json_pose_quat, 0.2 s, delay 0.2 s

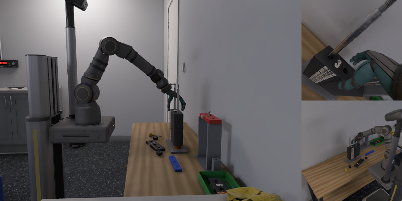R 533 109 225, 1 -2 -100, 100 -4 1, 63, tips 13 1 104, 20 77 105, 5 77 105. Base. Camera 351 -1188 438, 3 99 -13, 100 -3 0
{"arm": {"position": [0.533, 0.109, 0.225], "rotation": [0.011, 0.720, 0.694, -0.004], "gripper": 0.063, "thumb": [0.013, 0.001, 0.104], "index": [0.020, 0.077, 0.105], "middle": [0.005, 0.077, 0.105]}, "base": [0.000, 0.000, 0.000]}

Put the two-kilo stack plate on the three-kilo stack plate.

{"arm": {"position": [0.473, 0.111, 0.246], "rotation": [0.005, 0.697, 0.717, -0.001]}}
